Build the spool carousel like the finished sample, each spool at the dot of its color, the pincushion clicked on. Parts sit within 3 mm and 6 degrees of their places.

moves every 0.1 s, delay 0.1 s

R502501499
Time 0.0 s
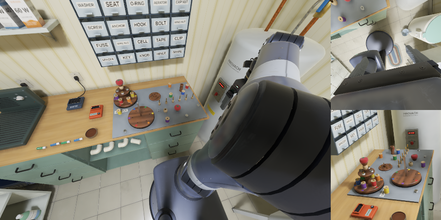C552 R577591327500600499598500521110e530525257

R502501499 B504497500
B514488500
B525477500
B533470500
B535469500
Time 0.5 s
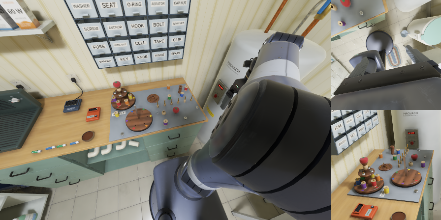C552 R577591328500600499598500521110e529525256

B530473500
B520482499
hold
hold
hold
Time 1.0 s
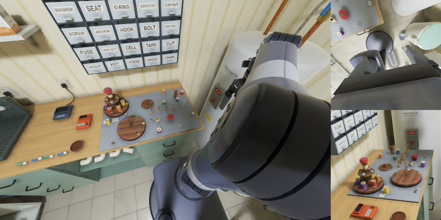C552 R575591327500600499598500521110e527525257

hold
hold
hold
hold
R499502507500500500460
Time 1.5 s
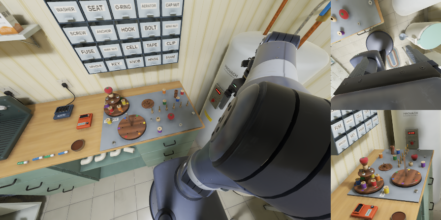C552 R575591328500600499598500521110e528525258

R496505516500500500460
R493513526500500500460
R491520531500500501460
R489526536501500501460
R488530539501500500460
